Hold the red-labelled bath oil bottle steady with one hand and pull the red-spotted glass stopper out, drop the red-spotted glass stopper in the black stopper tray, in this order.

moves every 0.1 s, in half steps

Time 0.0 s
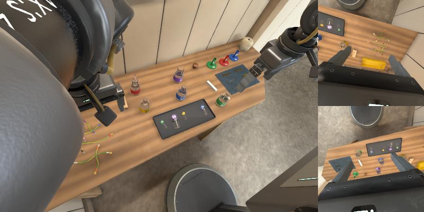C560 R580584323500600500412500452110e639500343 L470591290500600500412500452110e487502231

hold
hold
L497498500502502499500
L493496498504504499500
L489494496506506498500
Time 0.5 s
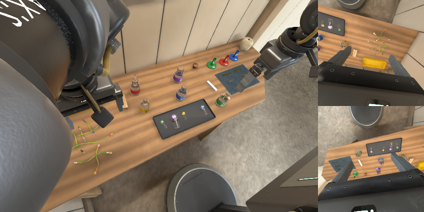C560 R580584323500600500412500452110e639500343 L469590290501600502411501454110e487502230

L484492493509510498500
L478490492510514497500
L475488492513516497500
L473488489516518497500
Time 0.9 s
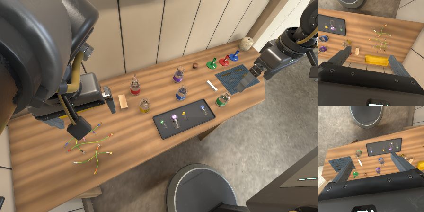C560 R580584323500600500412500452110e639500343 L464588288504599510407507464110e485503224

L467486489520522499500
L462486485523526499500
L460488484526528499500
L459490482527530501500
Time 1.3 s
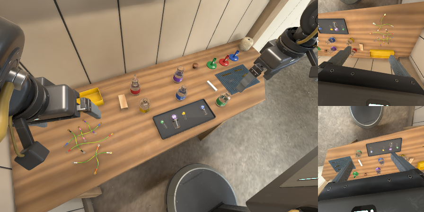C560 R580584323500600500412500452110e639500343 L456585285508596526402512484110e482508212

L458490481529534504500
L455492480534536506500
L455496480536536509500
L452502480538538515500
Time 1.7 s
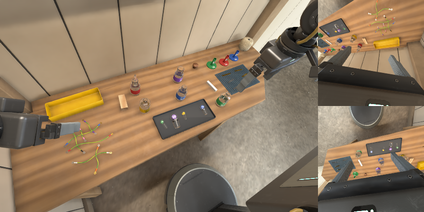C560 R580584323500600500412500452110e639500343 L447584281513588546401507513110e478517198

L453506482539540519500
L456512485542542522500
L458518488542540525500
L461524494543538529500
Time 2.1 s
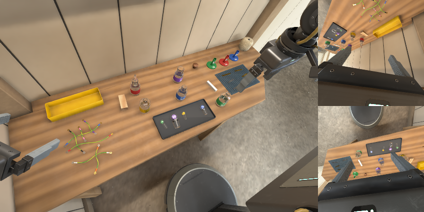C560 R580584323500600500412500452110e639500343 L437587278516572567411482541110e475531186

L465532498544538534500e483594467
L469540503544538537500e484598474
L472552507543538542500e486598486
L479562515542536543500e486600499
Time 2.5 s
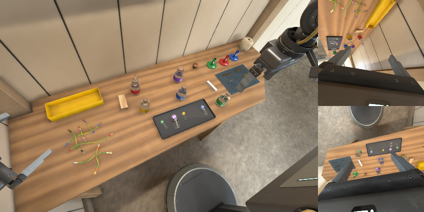C560 R580584323500600500412500452110e639500343 L431596278519554582435445552110e472551181

L489570525539532543500e486600509
L497578534534530544500e488596520
L508584543531532547500e489588533
L517592548529532547500e486580543
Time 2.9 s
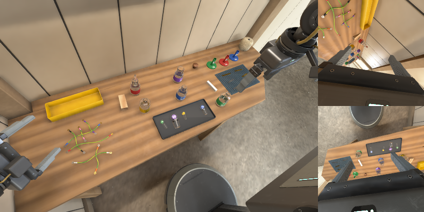C560 R580584323500600500412500452110e639500343 L431614286525539588470416546110e469572185

L527584561528534549500
L538584567527534548500
L544578575527536551500
L550568581527536551500
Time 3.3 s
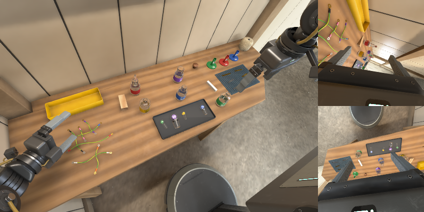C560 R579584323500600500412500452110e639500343 L439631301535532588513405530110e467586198

L555558584528536552500
L559550586528536552500
L559540583527536553500
L557530580528536552500
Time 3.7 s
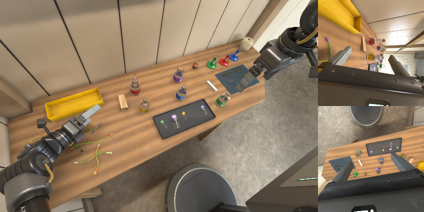C560 R580584323500600500412500452110e639500343 L451641319547531583553415502110e466593215

L556522576528536552500
L553514573527534551500
L549508568527534548500
L544504562526532546500
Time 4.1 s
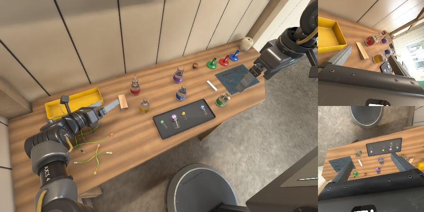C560 R580584323500600500412500452110e639500343 L462644334556533576576442470110e467593232

L540500558524530545500
L535496551523528540500
L530494545522528539500
L525492539521524535500
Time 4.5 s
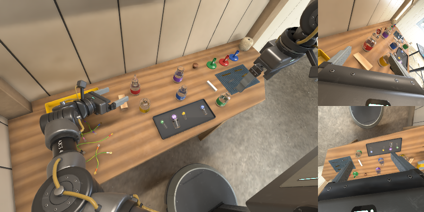C560 R580584323500600500412500452110e639500343 L468643344560538570580469448110e468589245

L521492535517522530500
L517492527513518525500e509488539
L515490524514516523500
L510494518510514518500
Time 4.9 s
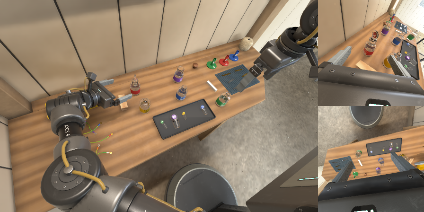C560 R580584323500600500412500452110e639499343 L472642350562542566575494434110e470586253

L507494515507510515500
L505496509505506509500
hold
hold
L500498500500500500500
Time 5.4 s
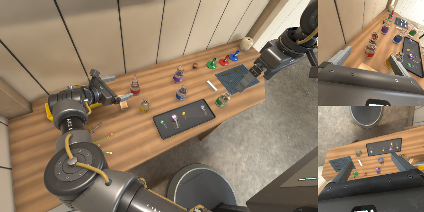C560 R580584323500600500412500452110e639499343 L473641352562544565572500431110e471584256

hold
hold
R493504504497506500460 L505508503500500500474
R482508507495514497460 L511516507
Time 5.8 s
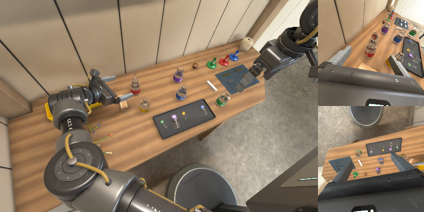C560 R579584323500600499411500454110e638500344 L473641352562544565572500431105e471584256

R465516514488524495460 L517528514
R449522520482534494460 L522538520
R435528526478542492465 L527544527
R431530529476546494500 L533540530
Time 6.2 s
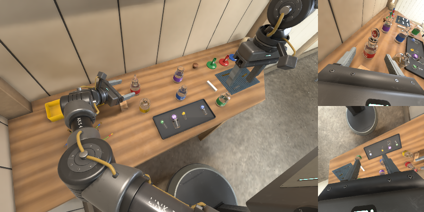C560 R569588327503599487403500475057e630507346 L478648356563544565572500430084e474589260

R429532531475548498500 L534534531
R429532531474548501500 L534526531
R429532533474548503500 L531520531
R429532536475548505500 L529518528
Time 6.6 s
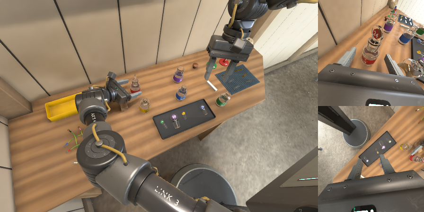C560 R554595334497595468401500510051e621521350 L485655363563544565572500430084e479594267

R430532538475548508500 L521514522
R429534536475548508500 L512508514
R431534537478548511500 L505504506
R434534537477548514500
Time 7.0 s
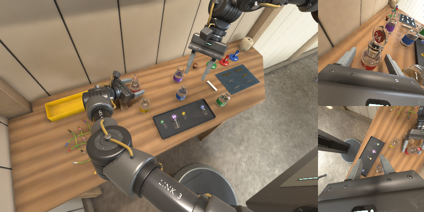C560 R539602342479587456410501544051e617536355 L488657367562544565572500431084e481595270

R437534540477548516500
R438534539481548518500
R440536537483548520500
R441536536484550521500
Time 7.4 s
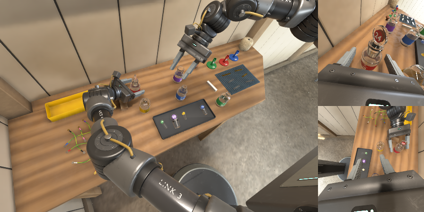C560 R526610349454576455430501572051e619552362 L488657367562544565572500431084e481595270

R443538535485550523500
R445538533486550524500
R446540529489550527500
R448540528492550528500
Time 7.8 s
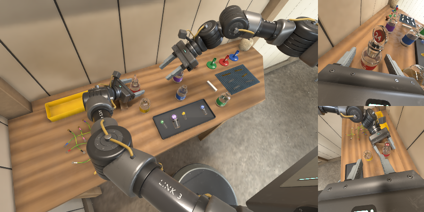C560 R514619356429563469460500592051e625571366 L488657366562544565572500431084e481595270

R448540525493548526500
R447542524495546525500
R449544520496542524500
R453540516500538521500
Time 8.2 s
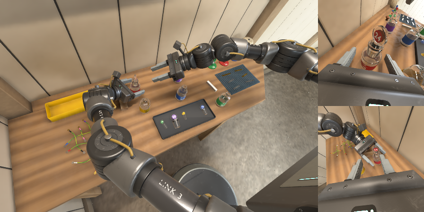C560 R503629361413549492491500600051e626590363 L488657366562544565572500431084e481595270

R466528510501528517500
R478516505502518512500
R490504503501510507500
hold
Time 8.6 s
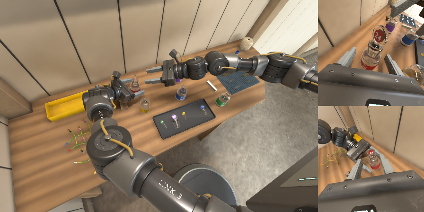C560 R497634363409541505506500600051e624598358 L488657366562544565572500431084e481595270

hold
R500498500
hold
R497500500 L502500499500500500460
R493502501 L502500499500500500460
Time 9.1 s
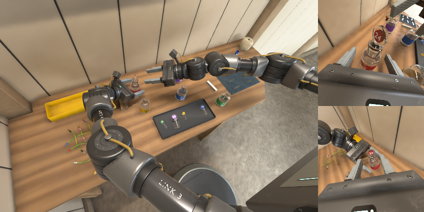C560 R497633363409541506506500600051e623598358 L488657366562544565572500431084e481595270

R484508500 L500500500500500500460
R474512501 L500498500500500500460
R464516501 L500498500500500500460
R460516502 L500498500500500500490
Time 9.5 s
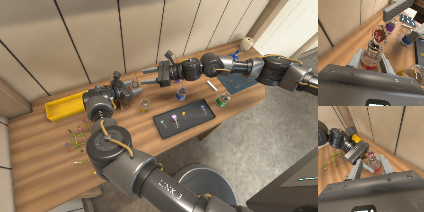C560 R492636363409541506506500600051e618598354 L488657366562544565572500431049e481595270

R460516502 L500498500500500500490
R463516502 L500498500500500500490
R470514502
R480508501
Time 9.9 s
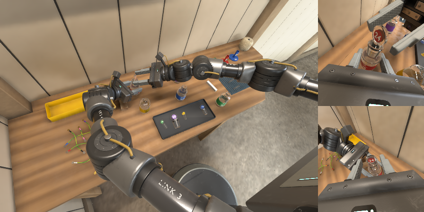C560 R484639363409541505506500600051e608597346 L488657366562544565572500431049e481595270

R490504501
hold
hold
hold
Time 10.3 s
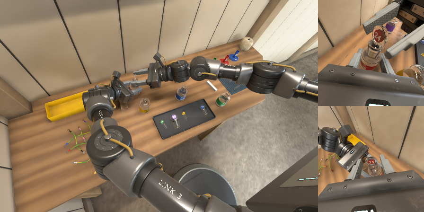C560 R483640364409541506506500600051e605597344 L488657366562544565572500431049e481595270

R500498500500500500460 L502500499
R500500500500500500460
R500500500500500500460
R502500499500500500466
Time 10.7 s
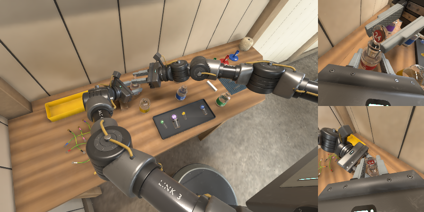C560 R483640364409541506506500600030e605597344 L488657366562544565572500431049e481595270

hold
hold
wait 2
R499496498
R499492498
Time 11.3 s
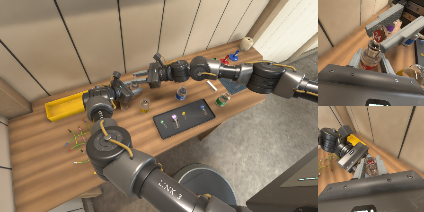C560 R483640364409541506506500600030e605597344 L488657366562544565572500431049e481596269

R500482500
R502470499
R503460500
R506454498500496500500
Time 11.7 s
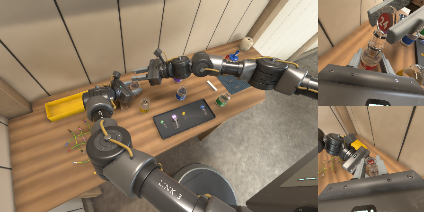C560 R483633363409541505506500600030e607594346 L488657366562544565572500431049e481595270

R516454494500488494500
R529460488501480489500
R547472481501470483500
R560486476502460480500
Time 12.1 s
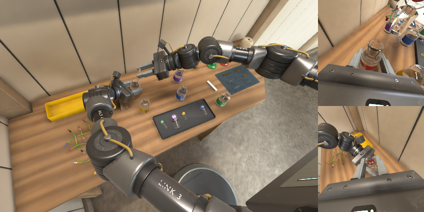C560 R490626360413549491489499599030e611586353 L488657366562544565572500431049e481595270

R569498473504454476500
R572508474505452475500
R572512474506452476500
R572516474509452477500
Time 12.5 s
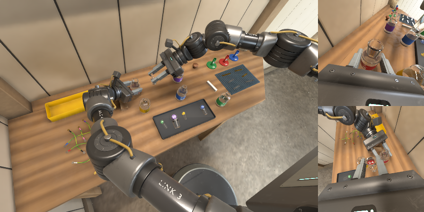C560 R503627356427561469460499592030e614576358 L488657366562544565572500431049e481595270

R573516472512452477500
R573516472513454478500
R573516475515454480500
R573516475516452482500
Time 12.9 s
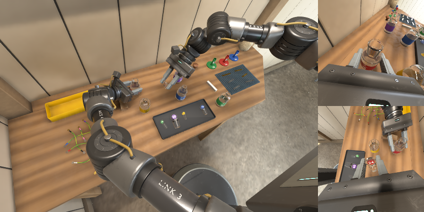C560 R520631350453576454429499570030e612566357 L488657366562544565572500431049e481595270

R573516475519450482500
R573518475520452483500
R573516475521452485500e491464492
R573516475521452488500
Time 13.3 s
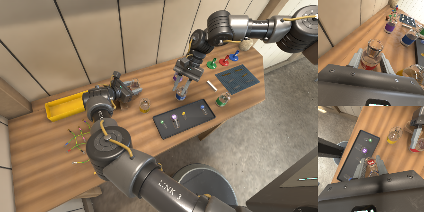C560 R535635344478586454409499542030e611558356 L488657366562544565572500431049e481596270

R572518477522452489500
R573518475524452491500
R572520477523454494500
R572522477523454496500
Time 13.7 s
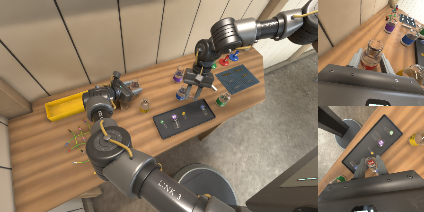C560 R550639339497594466400500509030e612550356 L488657366562544565572500431049e481596270

R567524480523456499500
R558520482518462500500
R542514485513472500500
R526508491508482501500
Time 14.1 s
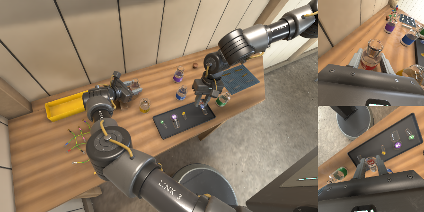C560 R561643336503597478401500484030e615545356 L488657366562544565572500431049e481596269

R512504495506490500500
hold
hold
hold
R500508500
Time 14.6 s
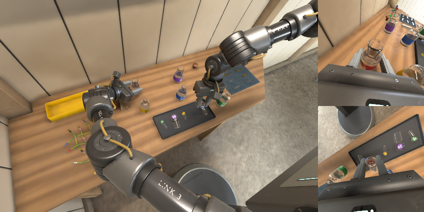C560 R562643336504598480402500481030e615544356 L488657366562544565572500431049e481596269

R500518500
R500532500
R500544500
R502552499
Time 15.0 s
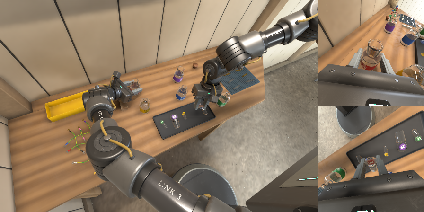C560 R562650336504598480402500481030e613549356 L488657366562544565572500431049e481596269

R502550499
R500536500
R500522500
R500510500
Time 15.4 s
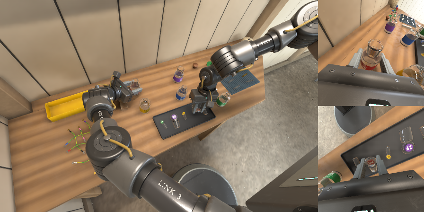C560 R562658336504598480402500481030e612555356 L488657366562544565572500431049e481596269

hold
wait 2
R502500499500500500514 L500498500500500500527
hold
hold
